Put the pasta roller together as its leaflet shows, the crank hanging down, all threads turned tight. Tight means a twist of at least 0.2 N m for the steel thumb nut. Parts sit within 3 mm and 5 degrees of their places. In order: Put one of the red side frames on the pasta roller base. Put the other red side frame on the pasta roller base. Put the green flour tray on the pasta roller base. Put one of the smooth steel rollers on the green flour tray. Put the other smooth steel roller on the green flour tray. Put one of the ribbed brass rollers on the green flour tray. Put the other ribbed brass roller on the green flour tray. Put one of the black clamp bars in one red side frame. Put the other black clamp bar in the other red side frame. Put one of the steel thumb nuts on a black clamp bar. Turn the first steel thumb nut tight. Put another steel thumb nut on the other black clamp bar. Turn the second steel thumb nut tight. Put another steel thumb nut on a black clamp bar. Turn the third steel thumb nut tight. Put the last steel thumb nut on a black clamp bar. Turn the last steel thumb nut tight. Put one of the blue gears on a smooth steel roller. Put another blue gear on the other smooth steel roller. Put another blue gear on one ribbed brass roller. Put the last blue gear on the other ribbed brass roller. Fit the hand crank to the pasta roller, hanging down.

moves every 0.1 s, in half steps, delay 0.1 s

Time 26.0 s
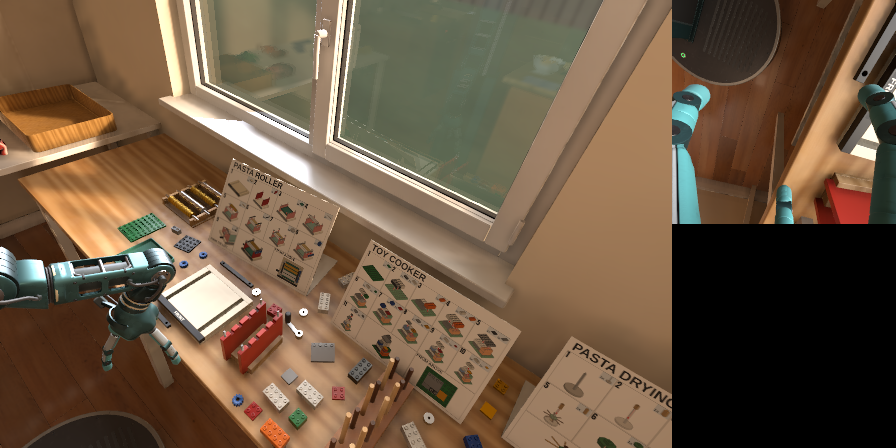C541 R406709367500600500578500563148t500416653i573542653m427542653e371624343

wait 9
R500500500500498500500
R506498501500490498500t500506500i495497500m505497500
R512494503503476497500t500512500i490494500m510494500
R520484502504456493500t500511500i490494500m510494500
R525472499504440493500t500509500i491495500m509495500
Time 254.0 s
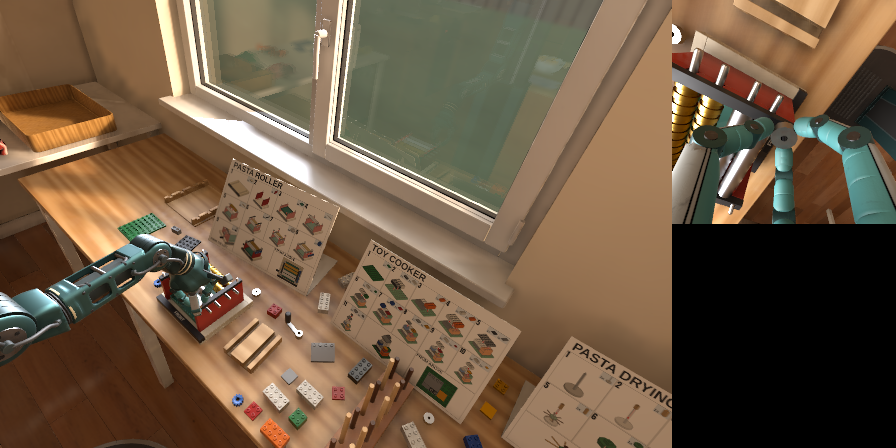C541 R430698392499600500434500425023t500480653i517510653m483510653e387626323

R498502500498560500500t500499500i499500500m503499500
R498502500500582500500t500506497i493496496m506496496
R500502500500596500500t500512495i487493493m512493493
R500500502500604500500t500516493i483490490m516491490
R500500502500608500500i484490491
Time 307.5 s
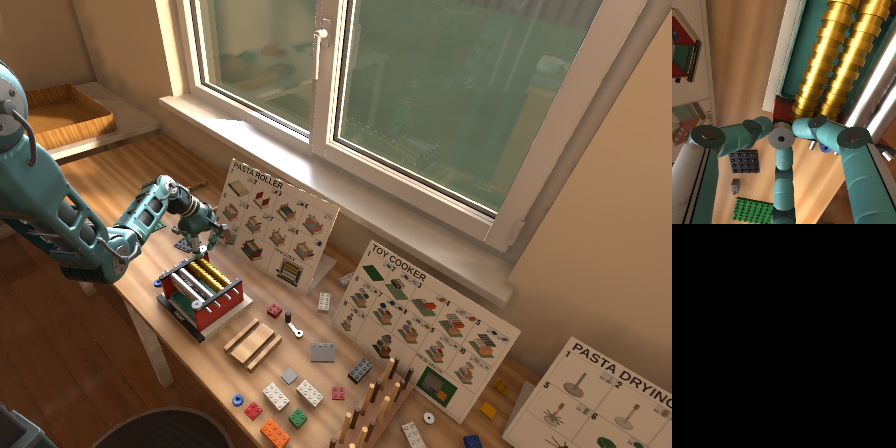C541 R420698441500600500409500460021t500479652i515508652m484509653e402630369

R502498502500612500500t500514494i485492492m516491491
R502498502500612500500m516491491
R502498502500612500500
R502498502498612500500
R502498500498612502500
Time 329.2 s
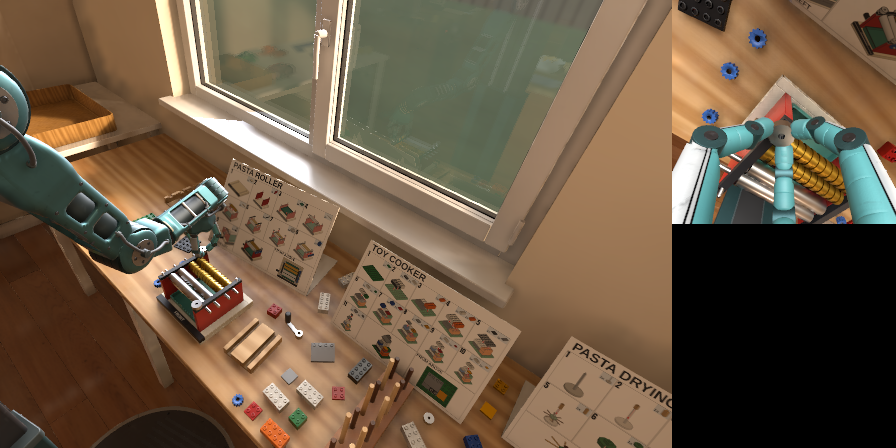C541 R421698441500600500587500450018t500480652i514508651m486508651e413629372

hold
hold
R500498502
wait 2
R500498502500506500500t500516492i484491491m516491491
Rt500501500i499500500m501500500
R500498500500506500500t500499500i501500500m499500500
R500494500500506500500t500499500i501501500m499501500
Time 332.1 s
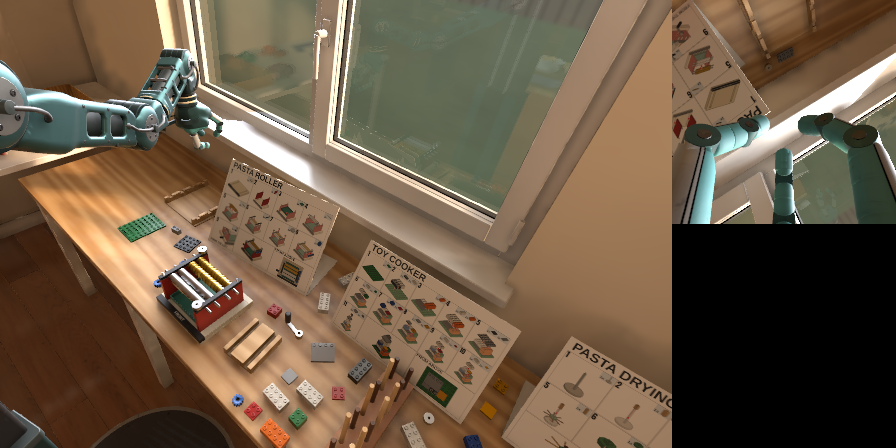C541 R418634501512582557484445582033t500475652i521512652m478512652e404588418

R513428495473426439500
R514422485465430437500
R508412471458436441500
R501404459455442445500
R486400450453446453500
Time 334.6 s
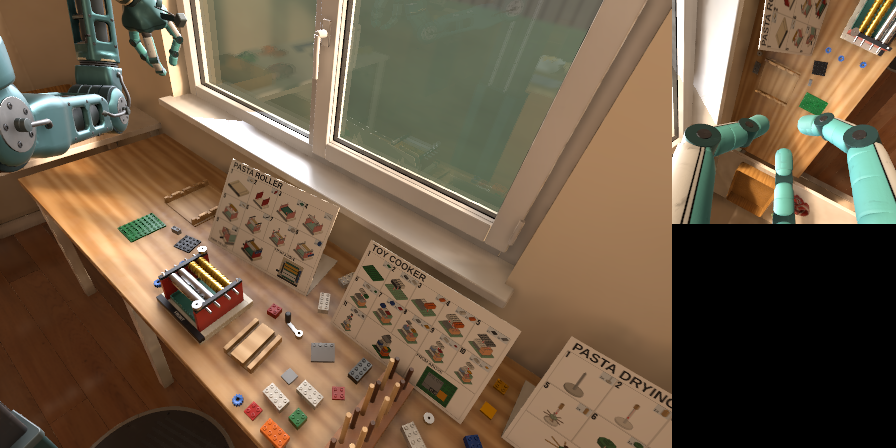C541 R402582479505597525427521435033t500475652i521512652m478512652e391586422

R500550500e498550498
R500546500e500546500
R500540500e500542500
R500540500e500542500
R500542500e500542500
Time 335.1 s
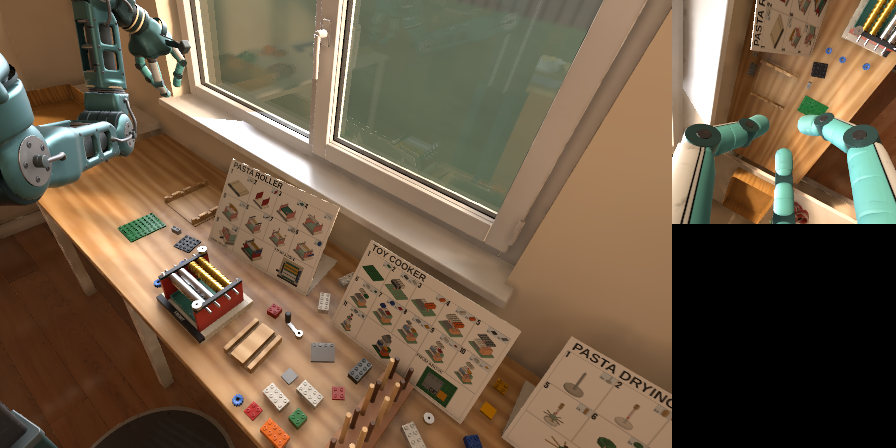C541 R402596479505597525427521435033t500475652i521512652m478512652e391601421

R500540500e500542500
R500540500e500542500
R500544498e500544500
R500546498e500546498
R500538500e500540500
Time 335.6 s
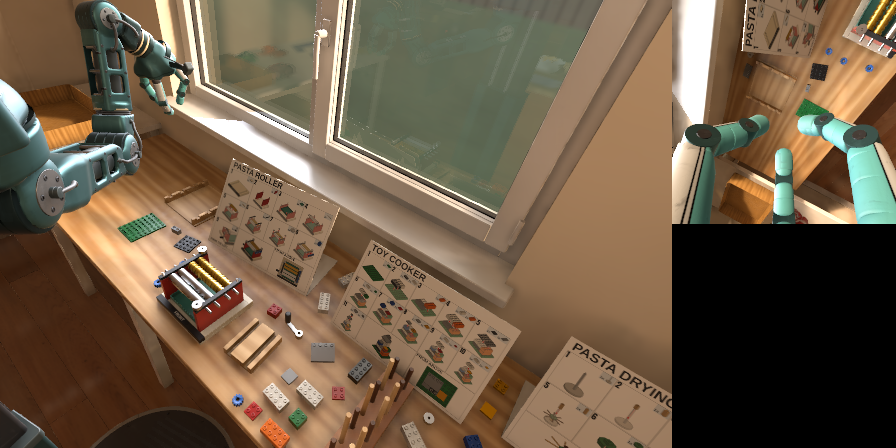C541 R402606479505597525427520435033t500475652i521512652m478512652e391611421

R500538500e500538500
R500538500e500540500
R502542500e500542500
R502542500e500542500
R500540500e500540500
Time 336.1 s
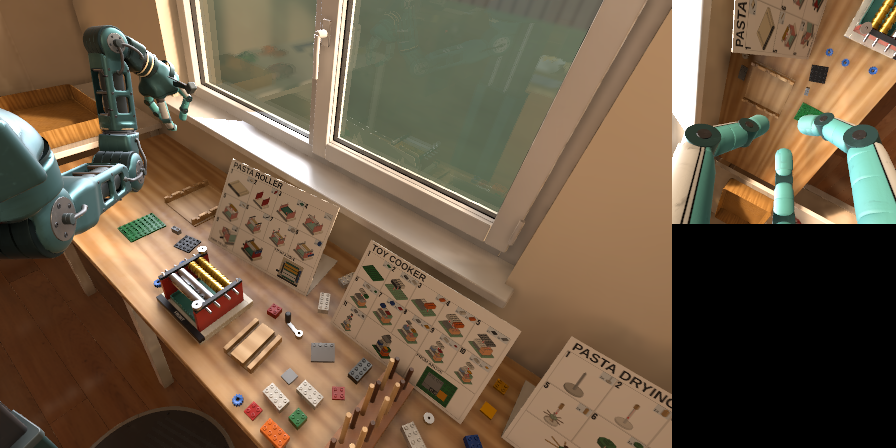C541 R402619479505597525427520435033t500475652i521512652m478512652e391624421

R500538500e498538500
R500534500e498536500
R500536500e500536500
R500536500e498538500
R500538500e498538500
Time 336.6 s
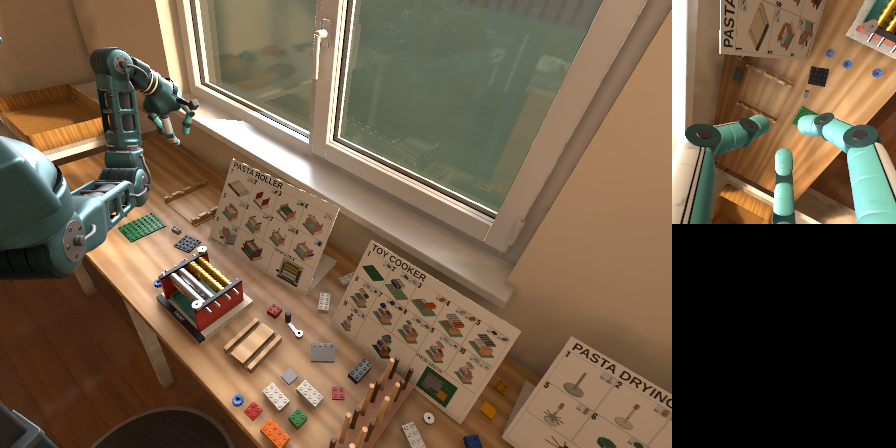C541 R402628479505597525427521435033t500475652i521512652m478512652e391632421

R500536500e498538500
R500538500e500538500
R500538500e500540500
R500534500e500536502
R500526500e499530504
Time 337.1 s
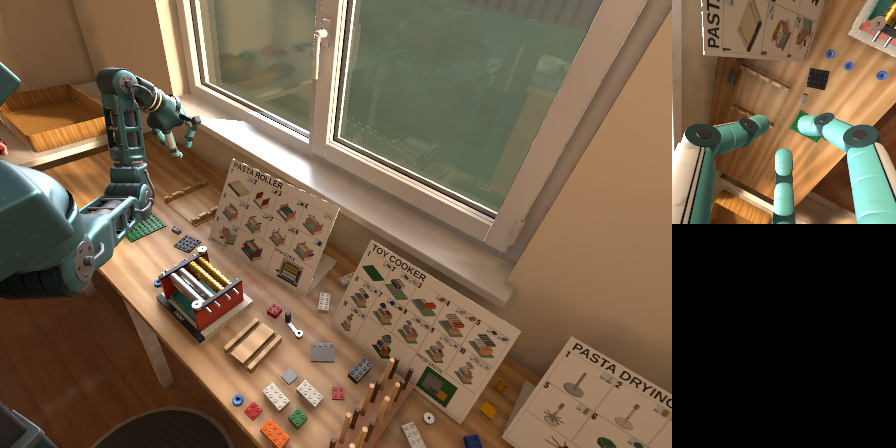C541 R402638479505597525427520435033t500475652i521512652m478512652e391643421

R500516500
R500508498
R500502498
hold
hold
B502500500
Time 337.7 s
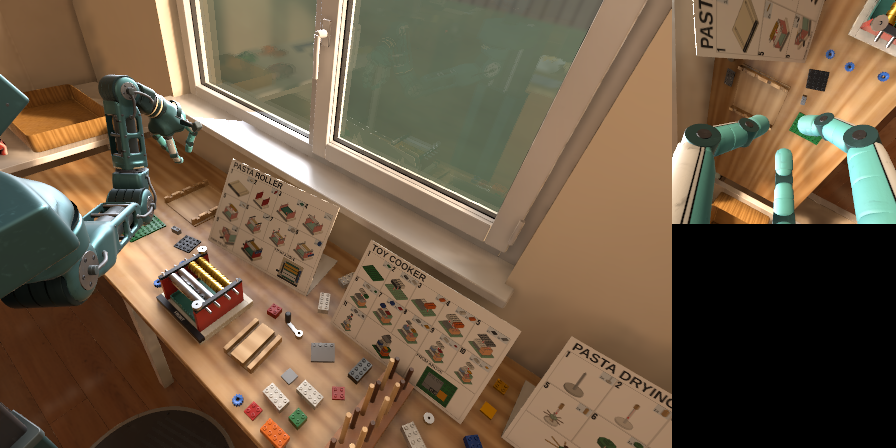C541 R402641479505597525427521435033t500475652i521512652m478512652e391647422

B511500500
B525500499
B539500498
B549500496
B557499496
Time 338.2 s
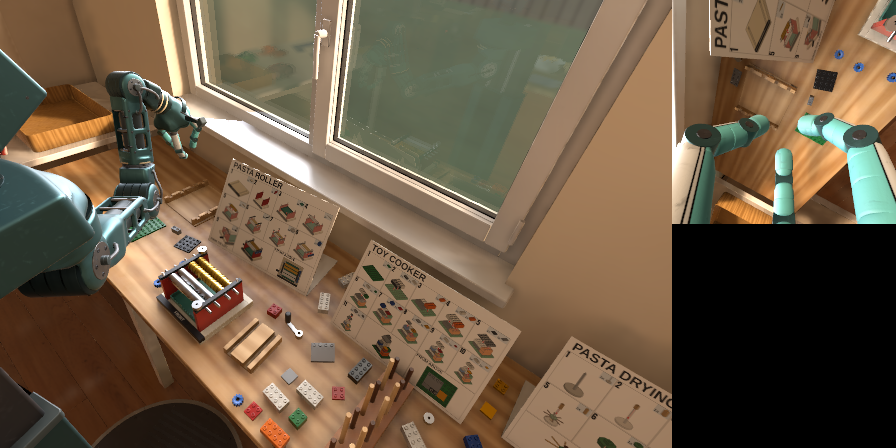C541 R405640487505597526427521434033t500475652i521512652m478512652e394647430

B560499497
B559500499
B554500501
B547500499
B535500499
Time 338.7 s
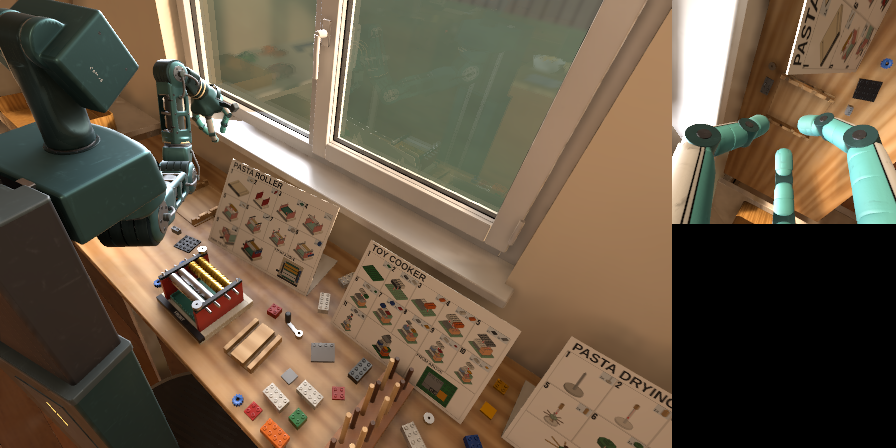C541 R420641516505597525427520435033t500475652i521512652m478512652e408647459

B521500500
hold
hold
hold
hold
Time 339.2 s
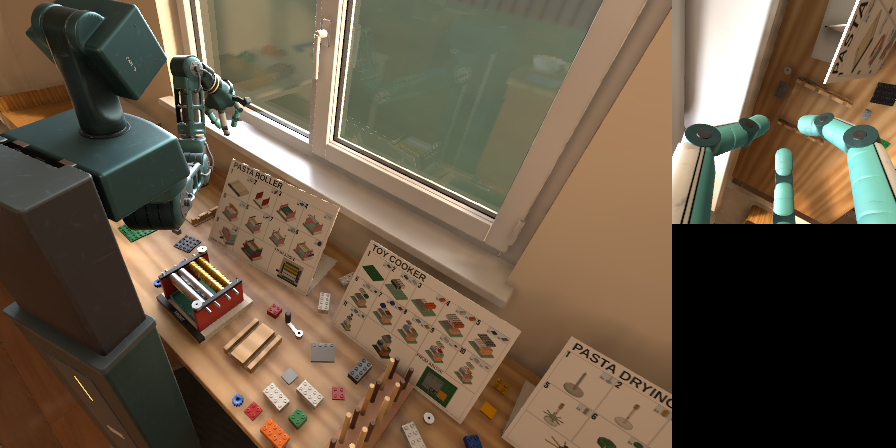C541 R424641525505597525427520435033t500475652i521512652m478512652e413647468

hold
hold
hold
hold
hold
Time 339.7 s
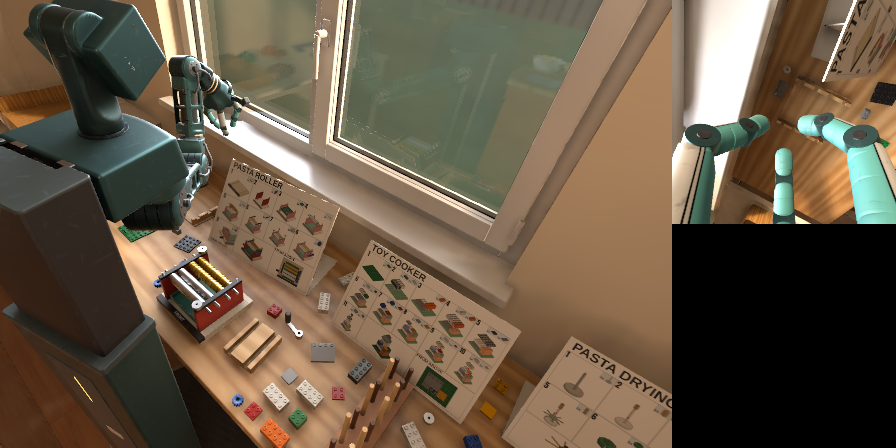C541 R424641525505597525427520435033t500475652i521512652m478512652e413647468

hold
R496524509t500498500i502501500m498501500
R492548517498498500500
R487576524496498499500i502501500
R481596529494498501500
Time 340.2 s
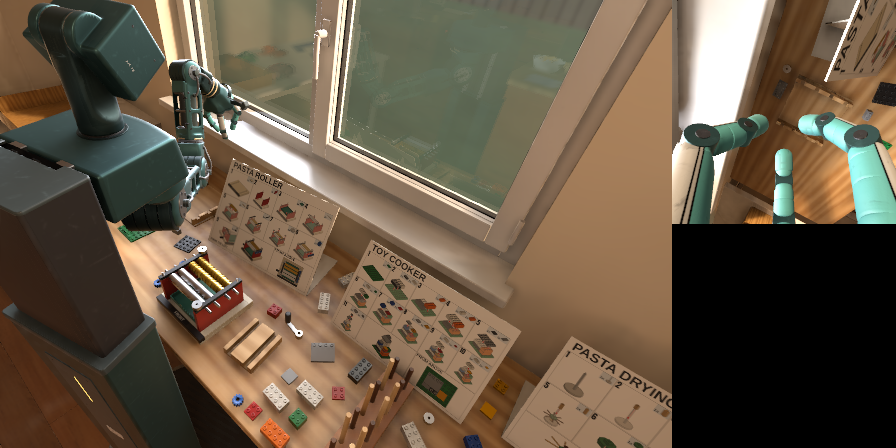C541 R423646527505597525427520434036t500473652i522513652m477513652e412650466

R477606528494496501500
R478604526496496501500
R479596520495496503500
R480584514495498503500
R484570509497498503500
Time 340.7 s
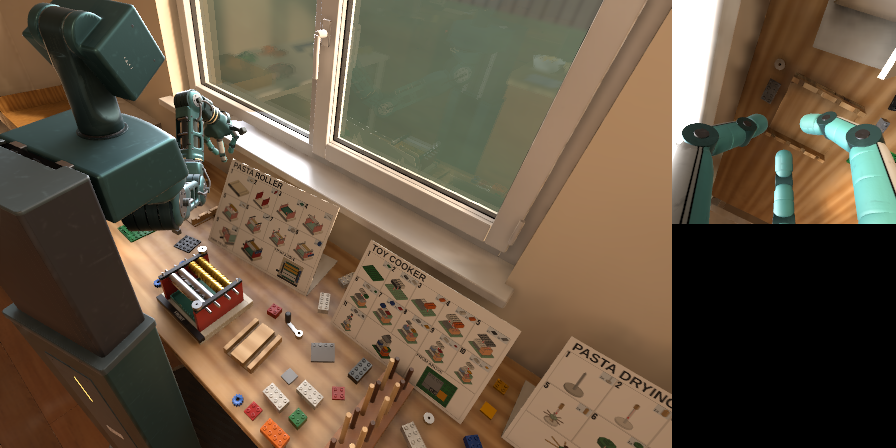C541 R418673534503598519429515431038t500473652i523513652m477514652e411661460

R488560508
R492556507500500502500
R494554507
R499556506500502502500
R506554510
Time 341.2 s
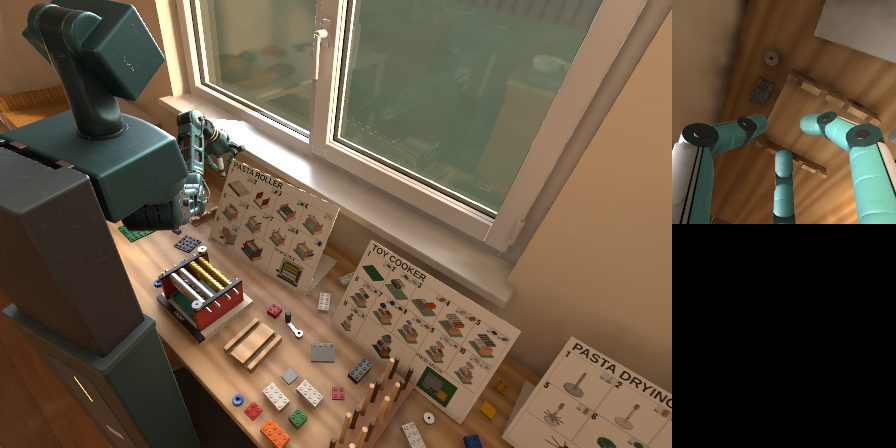C541 R414692536501599517429513430038t500473652i523514652m477514652e411668456

R514554511502502500500
R518554512504504499500
R522556513507504497500
R524558513507504497500
R525554510
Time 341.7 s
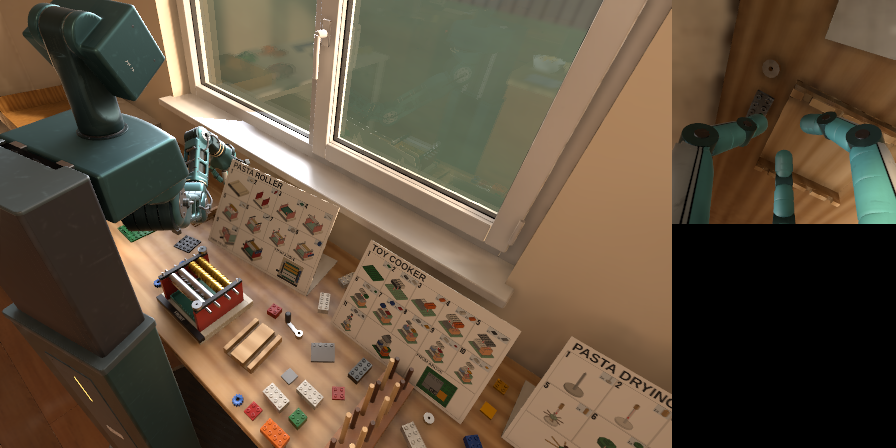C541 R419707539502598520427515433038t500473652i523514652m477514652e414671453

R523544507504502499500
R513526505
hold
R498498500502500500500
hold
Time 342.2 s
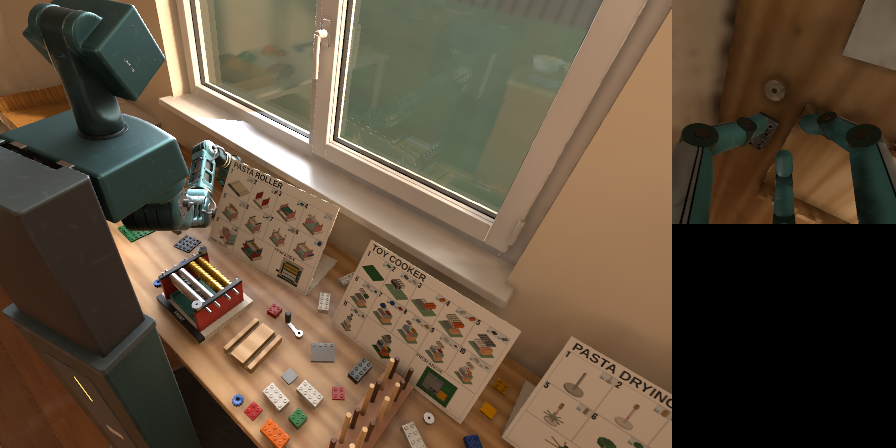C541 R422715541503598522427517434038t500473652i523514652m477514652e415673452

R500500500
R503502503
R513510505495504495500
R525520510490508492500
R534526514488510489500
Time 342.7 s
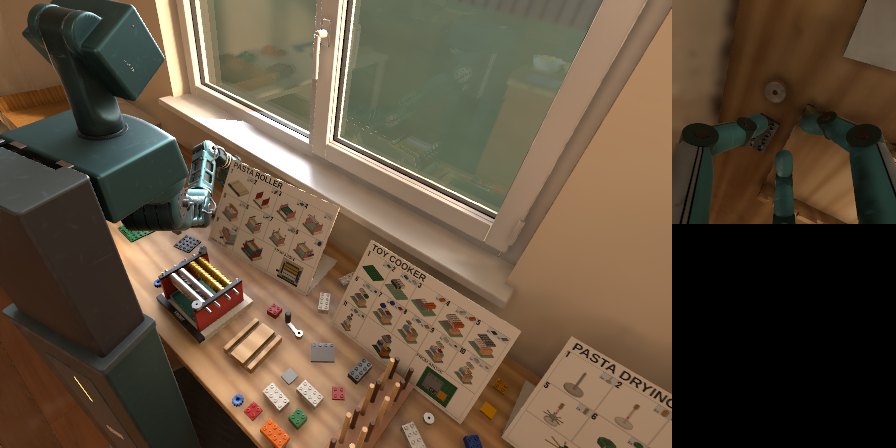C541 R423716541504598521426517435038t500473652i523514652m477514652e415672453

R536530514488510489500
R526532510492506492500
R515532505495504495500
R506528501
R500520500
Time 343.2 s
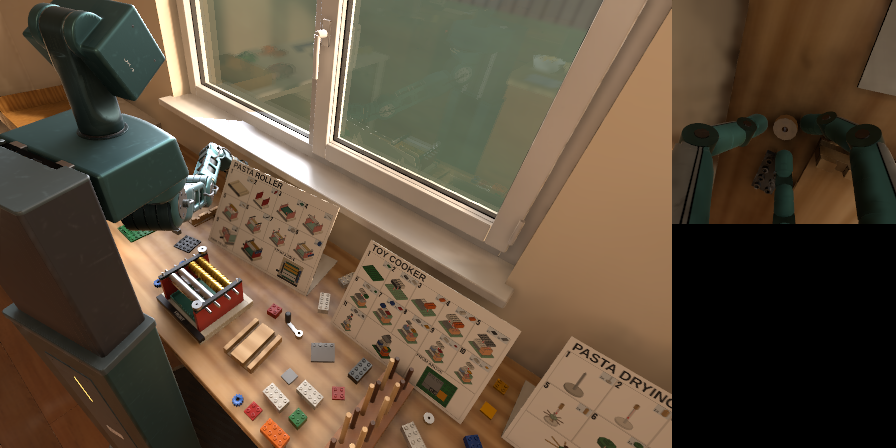C541 R431724544513598511423517439038t500473652i523514652m477514652e416660462

hold
hold
R500504500
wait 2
Rt500503500i499499501m501499501
Rt500505500i497498500m503498500
Rt500505500i496498500m504498500
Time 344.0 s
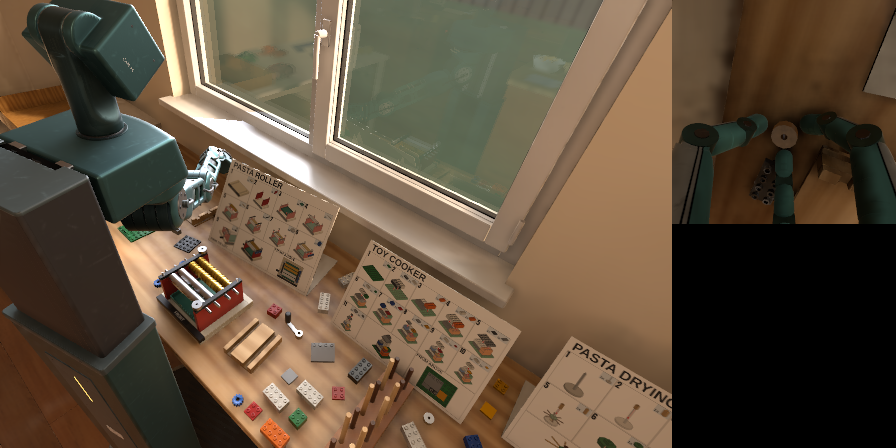C541 R431726544514598511423518439036t500474652i523513652m477513652e416658463

Rt500505500i496498500m504497500
Rt500505500i496498500m504498500
Rt500505500i496498500m504498500
Rt500505500i496498500m504498500
Rt500500499i501500500m504498500
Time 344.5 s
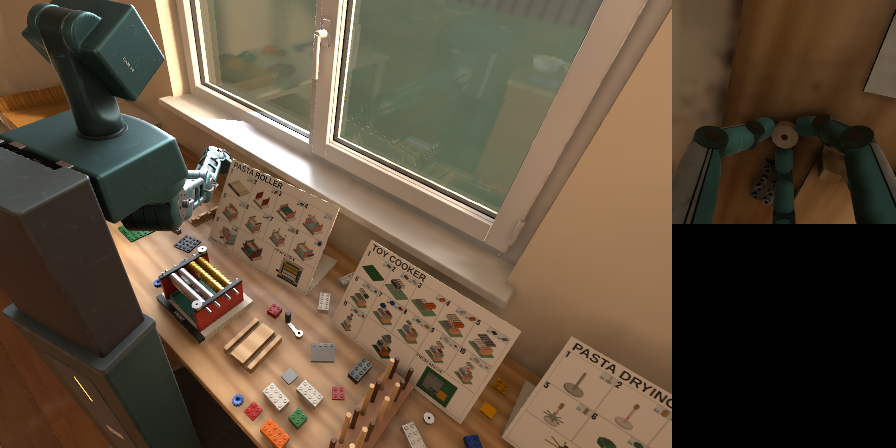C541 R431726544514598511423518439024t500481653i518511652m482510652e416658463

R500502500t500502499i499499499m501499499
Rt500506497i494496497m506497497
Rt500511496i488493495m510494495
Rt500512495i486492493m513493493
R500498500
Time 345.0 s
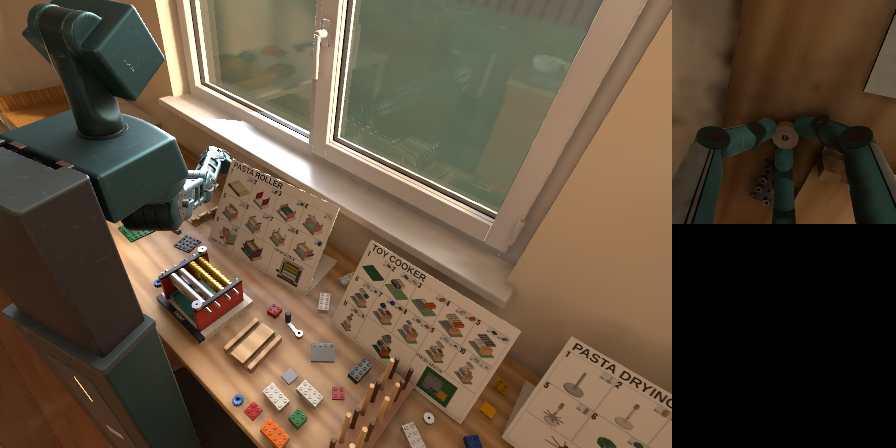C541 R431726544514598511423518439020t500483652i518510652m484509652e416658463

R500486500i486492493
R498472500501498496500
R491464496503492488500
R483462494503488484500
R477460491503490488500
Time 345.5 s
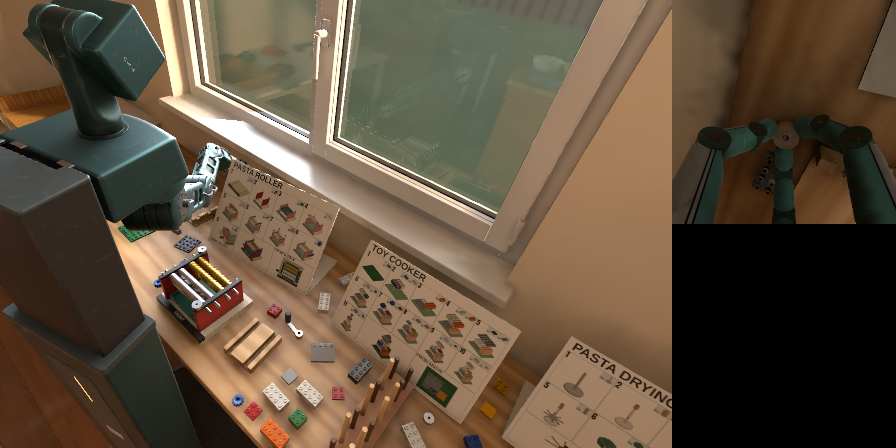C541 R430721544518597513426522436019t500484652i517510652m485509651e414664459

R474456488501492496500
R475454484500492502500
R473454482497490503500
R471452481497490505500
R470448479496488507500
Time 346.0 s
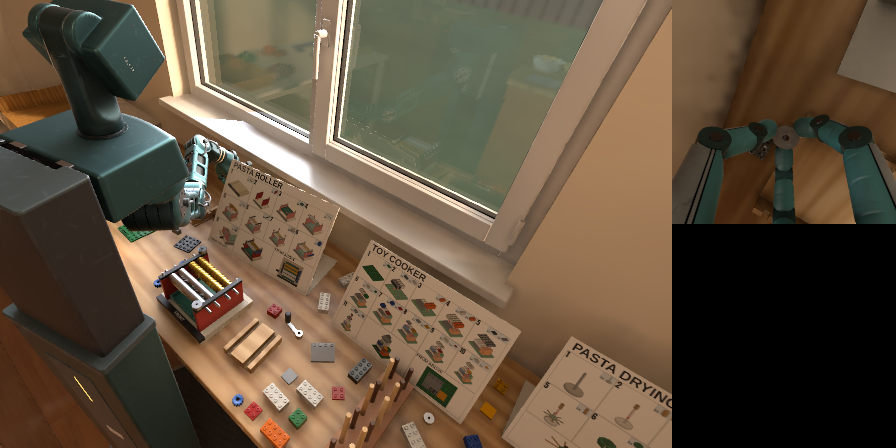C541 R424710540519597515432524431019t500484652i517510652m485509651e411669455

R469446473496484507500
R466444468494480507500
R462440457494476507500i486491493m512494495
R458436448494470507500m512495495
R458444438493468505500m512495495
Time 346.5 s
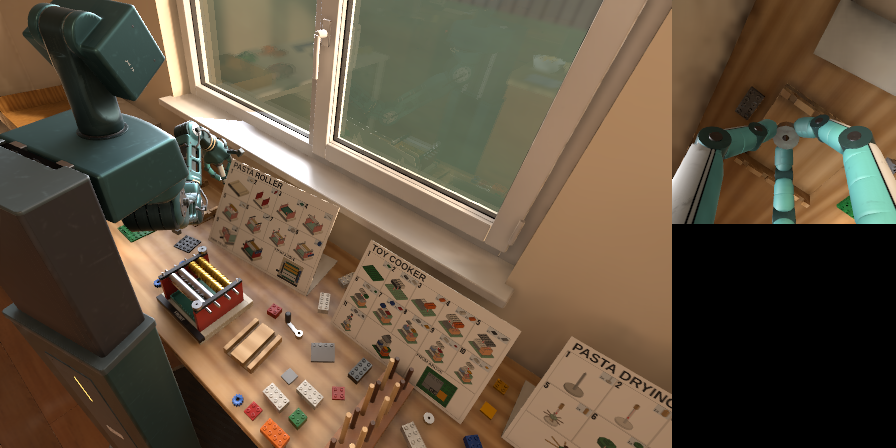C541 R414695532510598514443517420019t500484652i517510652m485509651e410672452

R465454435491470504500m512495494
R474468443491474502500t500510496i486491493m512495494
R483478455494480501500i486491493m512495494
R492490474496490501500m512495494
Rm512495494
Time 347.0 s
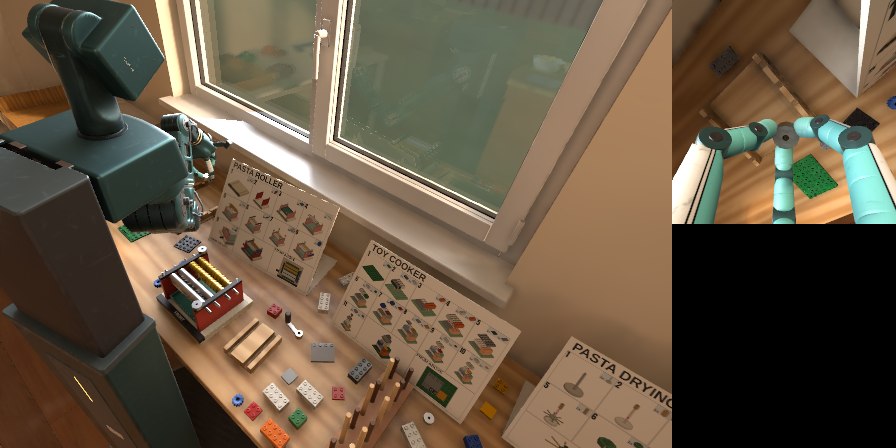C541 R406683516505599510466511407019t500484652i517510652m485509652e408675448

R500500500m512495494
Rm512495494
Rm512495494
R500494500m512495494
R500488500m512495494e500488502
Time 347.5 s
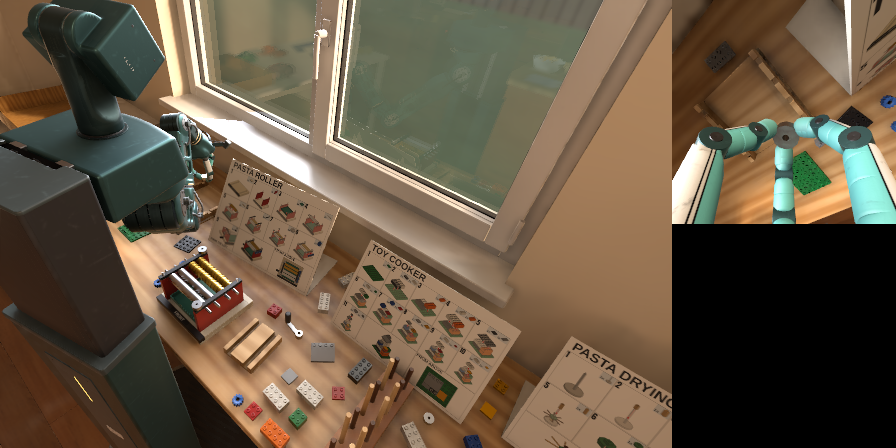C541 R405683515504599509466510406019t500484652i517510652m485509652e408675449

R500480500i486491493m512495494e500478500
R500472500i486491493m512495494e500470498
R500464500i486491492m512495494e500464500
R500456500i486491492m512495494e500458502
R500450500t501510495i486491492m512496494e499454504
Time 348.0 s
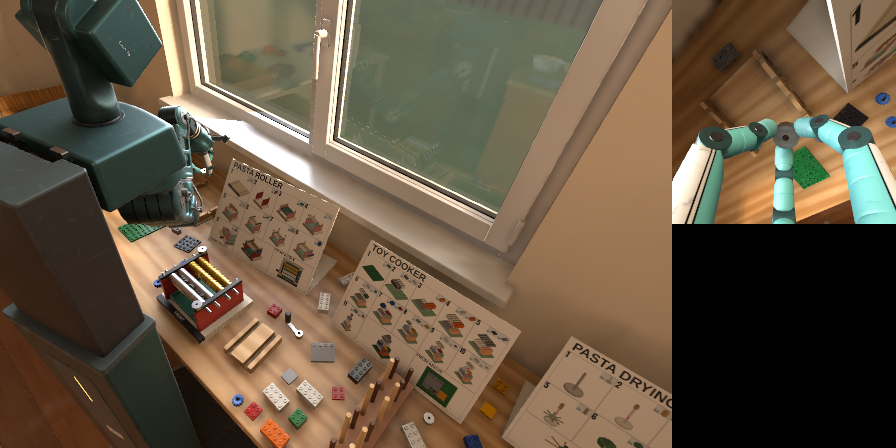C541 R405677515504599509466510406019t500484652i517510652m485509652e408669449

R500450500t501510495i486491493m513496494e499454504
R500454500t501510495i487491493m513496494e500456502
R500458500t501510495i487491493m513496494e500458500
R500460500i486491493m512496494e500458500
R502460500t501510496i486491493m512496494e500458500
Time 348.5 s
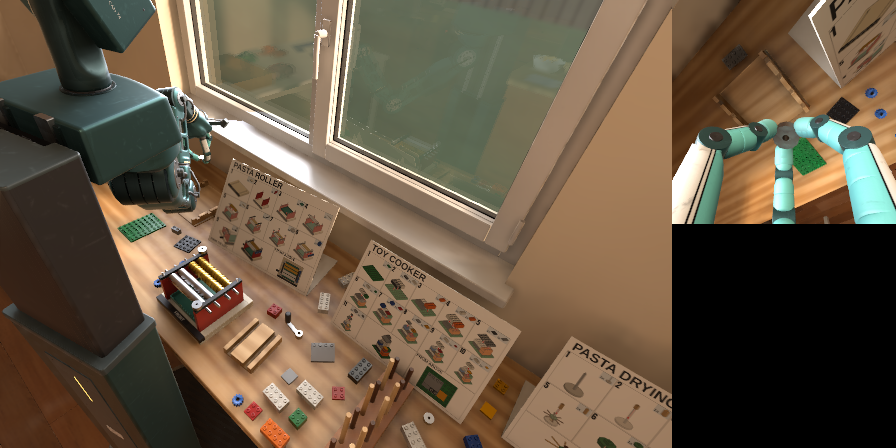C541 R405663515504599509466510406019t500484652i517510652m485509652e408654450

R502458500i486491493m512496494e500458500
R500458498t501509496i486491492m512496494e500460500
R500462498t501510495i486491492m512496494e500462500
R500462500t501510495i486490492m512496494e500462500
R500462500t501510495i486491492m512496494e500460500
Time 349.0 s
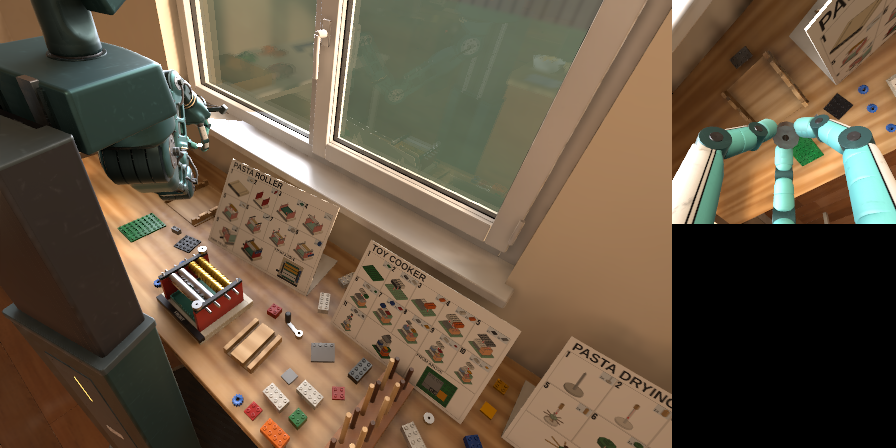C541 R405652515504599509466510406019t500484652i517510652m485509652e408643450

R500458500t501510496i487491493m512496495e500458500
R500460500t501509496i487491493m512496495e500458500
R500458500t501509496i486491493m512496495e500458502
R500458500t501510495i486490492m512496494e500460502
R500460500t501510495i486490492m512496494e500460500
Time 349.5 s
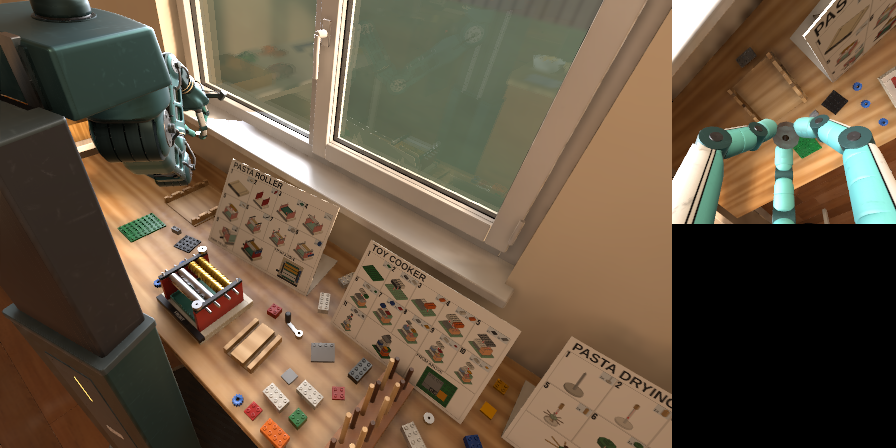C541 R405641515504599509466510406019t500484652i517510652m485509652e408632450

R500460500t501510495i486491492m512496494e500458500
R500460500t501509496i487491493m512496495e500460498
R500460500t501509496i487491493m512497495e500460500
R500460498t501509496i486491493m512497495e500460500
R500458498i486490492m512497494e500458500
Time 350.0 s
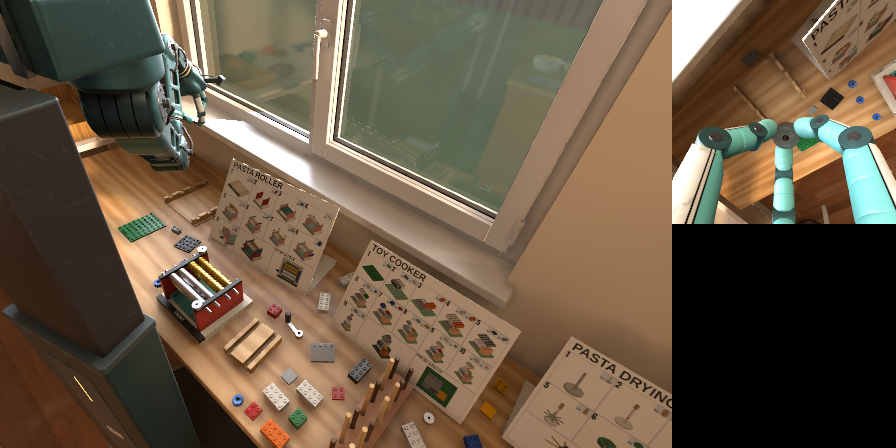C541 R405631515504599509466510406019t500484652i517510652m485509652e408623450

R500458500i486491492m512497494e500458500
R500458500i486491492m512497494e500458500
R500460500t501509496i486491493m512497495e500458500
R500458500t501509496i486491493m512497495e500458500
R500458500t501509496i486491493m512497495e500458500
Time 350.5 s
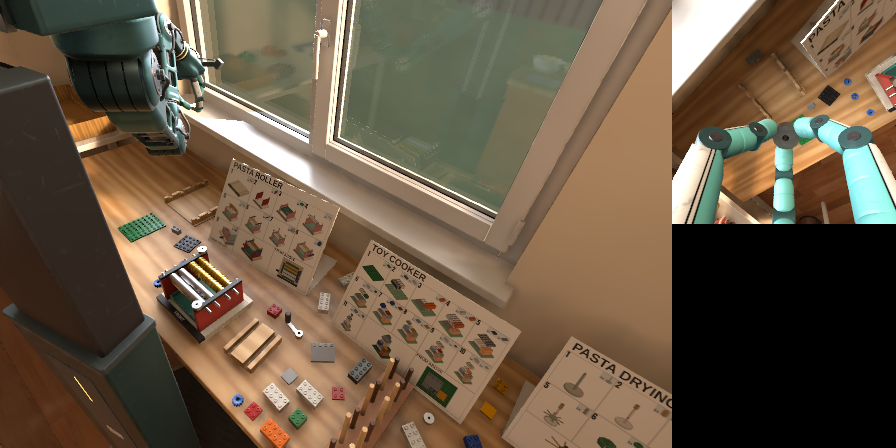C541 R405619515504599509466510406019t500484652i517510652m485509651e408612449

R500460500t501509496i486490492m512497495e500458500
R500466500t501509496i486490492m512497495e501462496
R500474500t501509496i486490492m512497495e501470494
R500482500t501509496i486490492m512497495e501480496
Rt501509496i486490492m512497495
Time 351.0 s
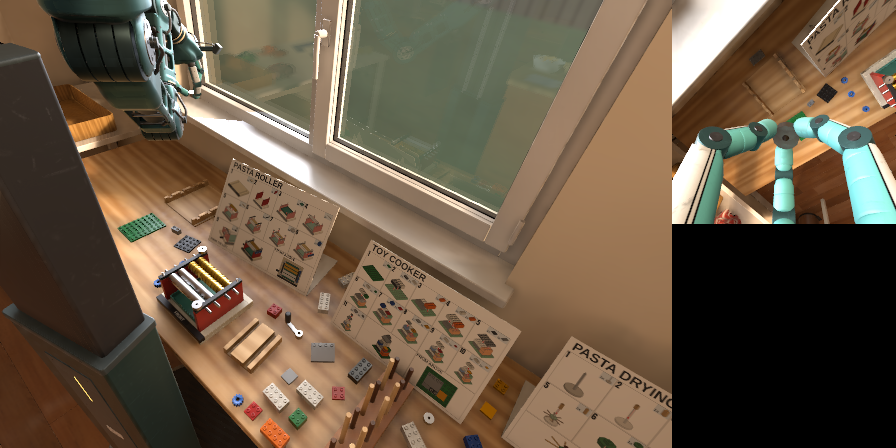C541 R405610515504599509466510406019t500484652i517510652m485509652e408602449

Rt501509496i486490492m512497495
Rt501509496i486490492m512497495
R500496500t501509496i486490492m512497495
Rt501509496i486490492m512497495
Rt501509496i486490492m512497495
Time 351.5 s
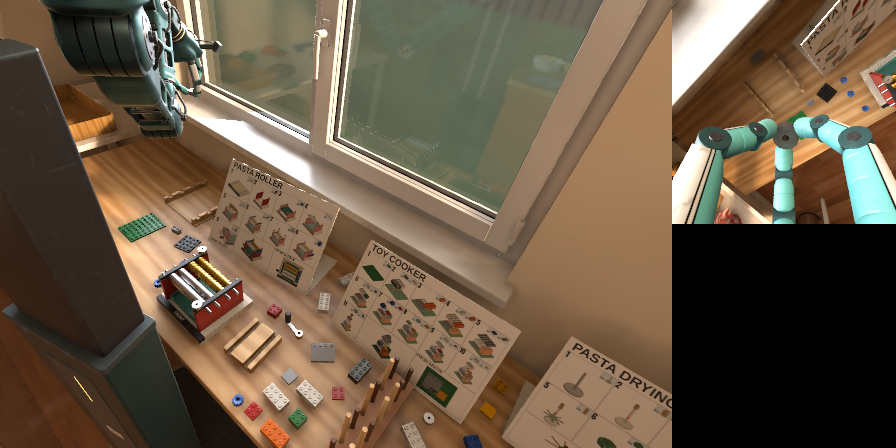C541 R405609515504599509466510406019t500484652i517510652m485509652e408601449

Rt501509496i486490492m512497495 B497500497
Rt501509496i486490492m512497495 B488500488
R500498498t501509496i486490492m512497495 B476501475
R500496492t501509496i486490492m512498495 B464501462
Rt501509496i486490492m512498495 B454502454
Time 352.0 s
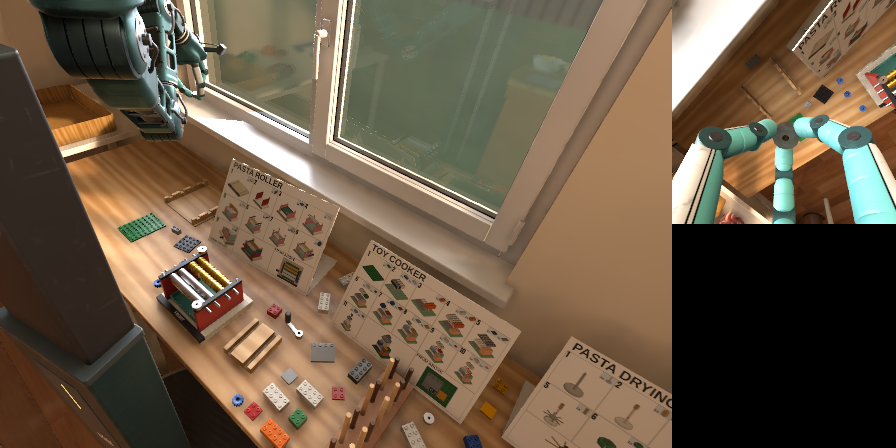C541 R412610509505600508460510409019t500484652i517510652m485509652e409601441

R499492487t501509496i486490492m512498495 B447503446
Rt501509496i486490492m512498495 B441503439
Rt501509496i486490492m512498495 B437504436
Rt501509496i486490492m512498495 B435504433
Rt501509496i486490492m512498495 B436504434
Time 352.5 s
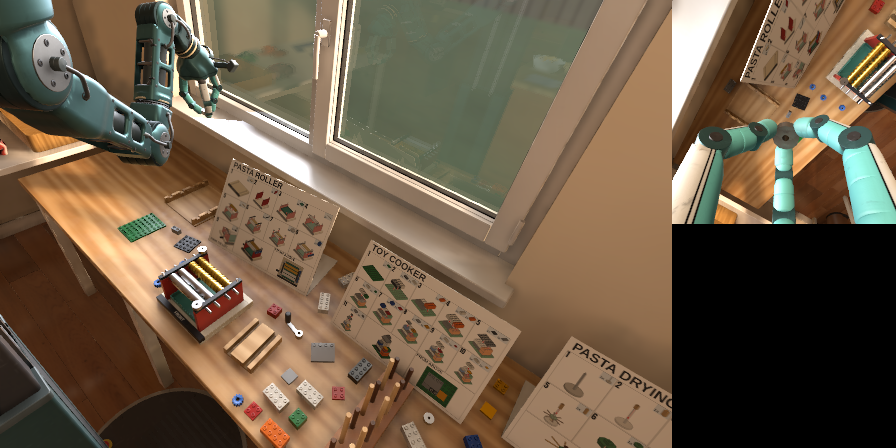C541 R427609477507599508440510421019t500484652i517510652m485509652e409601412

Rt501509496i486490492m512498495 B439504439
Rt501509496i486490492m512498495 B444503444
Rt501509496i486490492m512498495 B452503451
Rt501509496i486490492m512498495 B461502460
R505504507t501509496i486490492m512498495 B472501472
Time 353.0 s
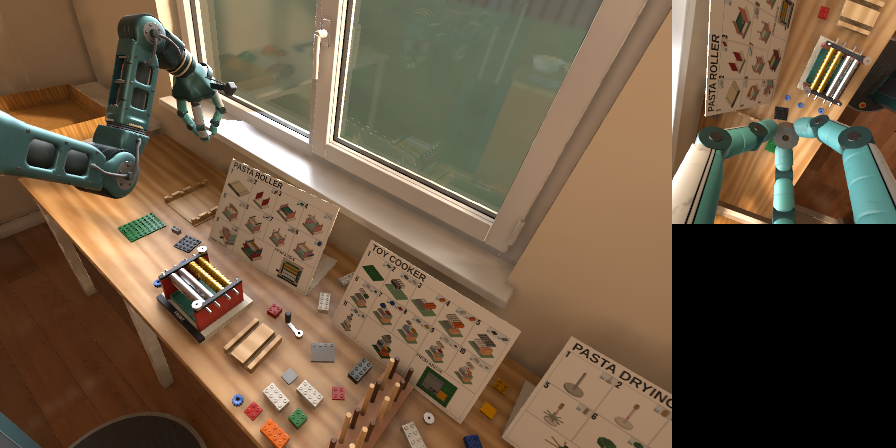C541 R433608447508599507425511435019t500484652i517510652m485509652e403601388

R505504507t501509496i486490492m512498495 B483501485
R503504507t501509496i486490492m512498495 B494501493
Rt501509496i486490492m512498496
Rt501509496i486490492m512498496
Rt501509496i485490492m512498495
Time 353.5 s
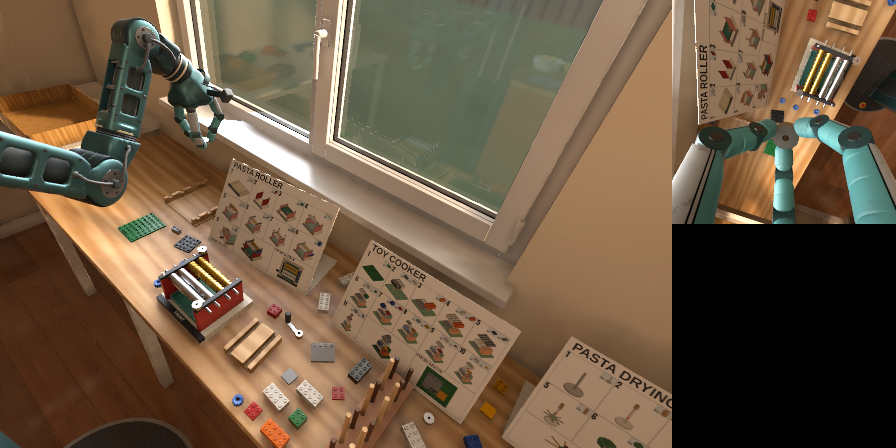C541 R433609444508599506423510437019t500484652i517510652m484509652e401601385

Rt501509496i485490492m512498495
Rt501509496i486490492m512498495
Rt501509496i486490492m512498495
Rt501509496i486490492m512498495
Rt501509496i486490492m512498495
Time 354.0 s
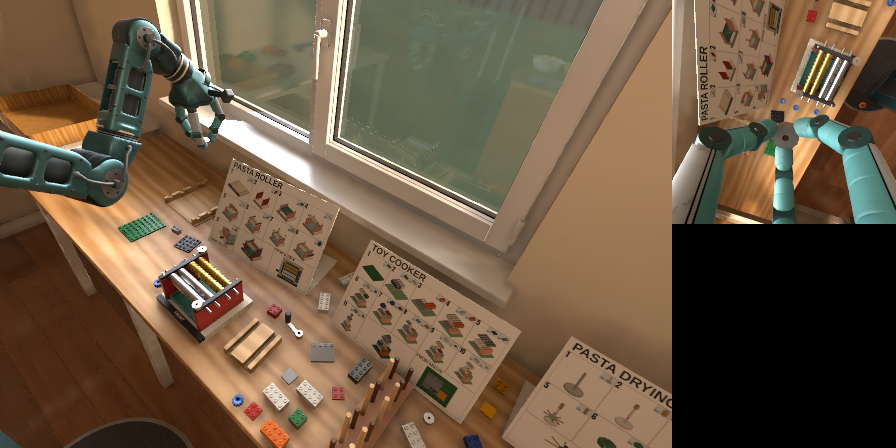C541 R433609443508599506423510437019t500484652i517510652m485509652e402601385

Rt501509496i486490492m512498495
R498504498t501509496i486490492m512498495 B500500500
R491514494500496500500t501509496i486490492m512498495
R482534488502490498500t501509496i486490492m512499495
R469570475502482498500t501509496i486490492m512499495
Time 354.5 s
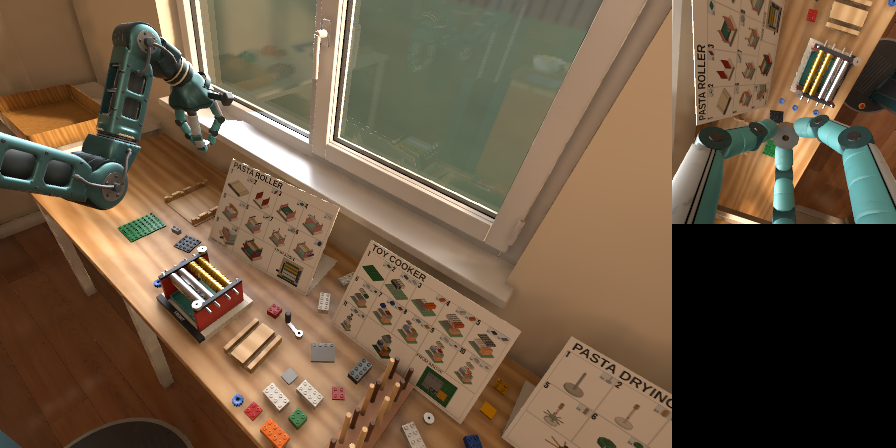C541 R432613442509599507425511434019t500484652i517510652m485509652e400604382

R456600466502478498500t501509496i486490492m512499495
R449616460502476498500t501509496i486490492m512499495
R450618458502476498500t501509496i486490492m512499495
R447620460502476498500t501509496i486490492m512499495
R449620462504476501500t501509496i486490492m512499495
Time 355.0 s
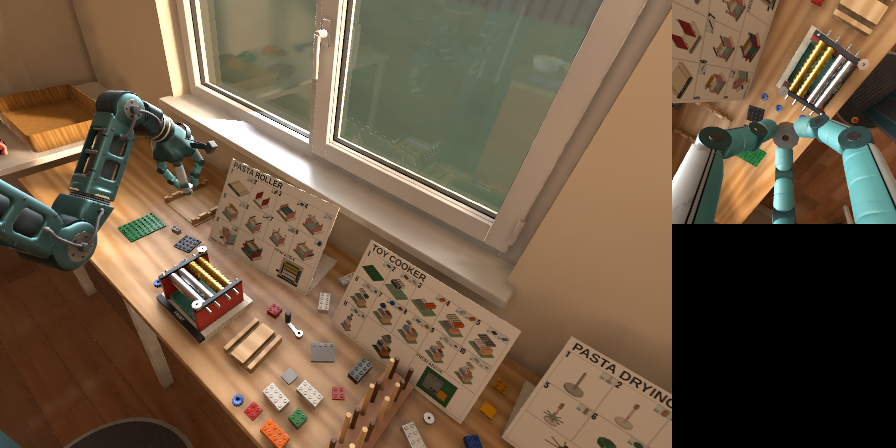C541 R419643432508599511442513420019t500484652i517510652m485509652e391621356

R449620460504476501500t501509496i486490492m512499495
R449620460502478498500t501509496i486490492m512499495
R451620461502478498500t501509496i486490492m512499495
R455616463504478499500t501508496i486490492m512499495
R460606469504480499500t501508496i486490492m512499495
